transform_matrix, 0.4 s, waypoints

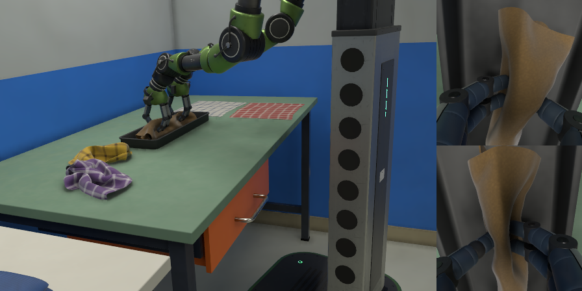R 606 8 843, 1 0 -100, -97 -25 -1, 10, tips 0 -21 144, 12 6 146, -12 6 146. L 573 166 842, 0 0 -100, 97 24 0, 10, tips 0 19 145, 12 -7 146, -12 -9 146. Base. Camera -498 1246 1204, 57 -77 -28, -81 -58 -5
right matrix: 0.245 -0.969 0.007 0.606 -0.969 -0.245 0.000 0.008 0.001 -0.007 -1.000 0.843; gripper: 0.010; thumb: 0.000 -0.021 0.144; index: 0.012 0.006 0.146; middle: -0.012 0.006 0.146
left matrix: -0.242 0.970 0.001 0.573 0.970 0.242 0.002 0.166 0.002 0.001 -1.000 0.842; gripper: 0.010; thumb: 0.000 0.019 0.145; index: 0.012 -0.007 0.146; middle: -0.012 -0.009 0.146
base: 0.000 0.000 0.000

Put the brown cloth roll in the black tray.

right matrix: 0.246 -0.969 0.008 0.605 -0.969 -0.246 0.000 0.008 0.002 -0.008 -1.000 0.842; gripper: 0.008; thumb: 0.000 -0.019 0.144; index: 0.012 0.012 0.146; middle: -0.012 0.013 0.146
left matrix: -0.242 0.970 0.002 0.571 0.970 0.242 0.002 0.166 0.002 0.003 -1.000 0.840; gripper: 0.009; thumb: 0.000 0.019 0.144; index: 0.012 -0.013 0.146; middle: -0.012 -0.014 0.146
